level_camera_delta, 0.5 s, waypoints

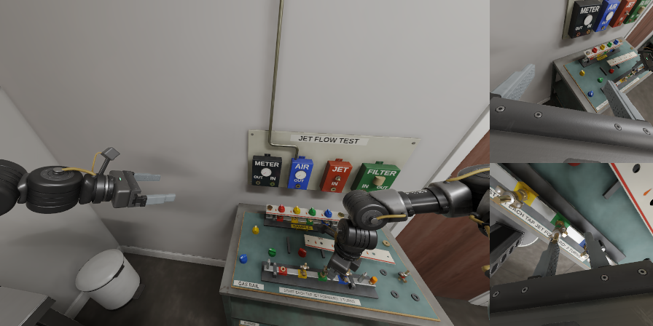R 305 615 268, 0 100 0, 68 0 73, 41. L -245 326 367, 65 49 58, 67 -1 -74, 110. Base. Camera 713, 0 55 84, 100 0 0

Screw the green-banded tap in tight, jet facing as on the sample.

R475500502500481500500 L500500500 B500500500
